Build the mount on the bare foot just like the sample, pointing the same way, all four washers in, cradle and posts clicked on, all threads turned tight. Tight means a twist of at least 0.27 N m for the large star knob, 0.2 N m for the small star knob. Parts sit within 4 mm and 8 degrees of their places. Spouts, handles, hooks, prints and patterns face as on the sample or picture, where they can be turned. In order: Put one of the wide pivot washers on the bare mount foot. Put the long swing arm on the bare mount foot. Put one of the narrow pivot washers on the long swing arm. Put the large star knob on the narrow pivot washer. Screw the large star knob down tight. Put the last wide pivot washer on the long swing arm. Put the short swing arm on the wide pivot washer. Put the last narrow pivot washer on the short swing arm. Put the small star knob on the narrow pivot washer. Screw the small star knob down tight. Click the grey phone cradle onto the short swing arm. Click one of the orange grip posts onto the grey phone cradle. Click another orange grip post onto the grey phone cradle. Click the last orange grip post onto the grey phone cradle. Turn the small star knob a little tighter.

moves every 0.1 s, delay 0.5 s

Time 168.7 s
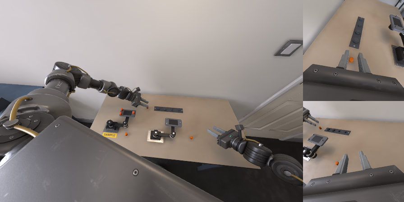C551 R593649315466558574591499542033e649589212 L494663371579561498498499400028e403574347 E525552

L502518500501500500500
L501517500
L501514500501499499500
L500511500
L500507499
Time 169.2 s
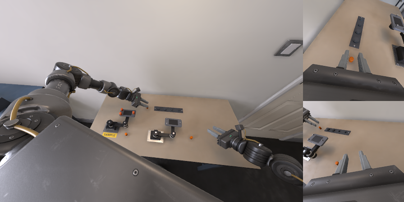C551 R593649315466558574591499542033e649589212 L495664372579561498498500400028e404575347 E525552

L500503500500500500500
hold
hold
hold
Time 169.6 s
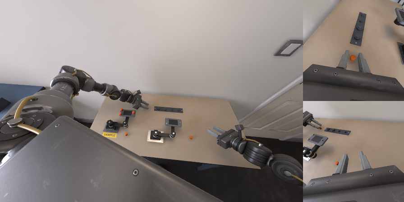C551 R593649315466558574591499542033e649589212 L495670371580560499498500400028e406580346 E525552

L500499500500500500479
hold
hold
hold
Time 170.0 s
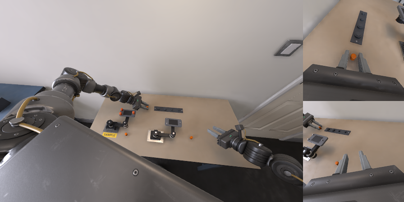C551 R593649315466558574591499542033e649589212 L495672371580560499498500400028e407580346 E525552

hold
hold
hold
hold
L500492499e500492503
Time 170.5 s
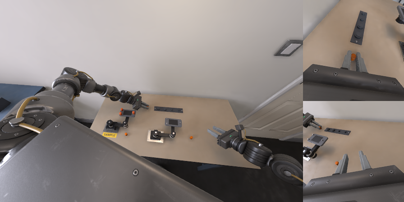C551 R593649315466558574591499542033e649589212 L495672371580560499498500400015e407580346 E525552

L502483498e496486503
L508474493
L517470485
L528470476
L535475470
L539479465
L539480463
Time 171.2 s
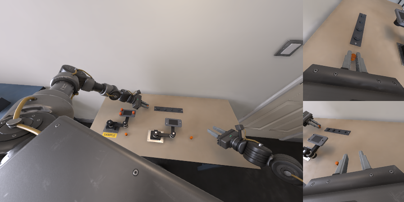C551 R593649315466558574591499542033e649589212 L496668371580560499499501400015e406577347 E525552

L537480462e518498508
L535480461e521497509
L533481459
L530482461
